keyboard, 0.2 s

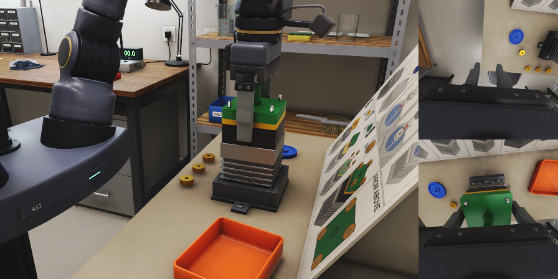R 69 181 532, 0 100 0, -36 0 -93, 96. L 137 124 796, 0 100 0, -36 0 -93, 34. Camera 301, 0 37 93, 100 0 0

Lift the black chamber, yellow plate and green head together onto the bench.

R> f3 x40
